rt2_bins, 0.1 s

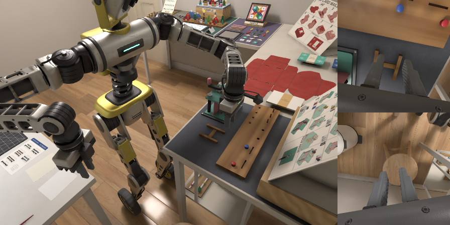R 301 -358 194, 0 0 -100, -50 87 0, 20. L 464 152 123, 0 0 -100, 12 -99 -1, 32. Base. Camera 763 -420 715, -57 50 -65, 71 70 -8

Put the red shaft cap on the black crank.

0 128 128 128 128 128 128 209 141 115 123 128 128 128 181 128 128 128
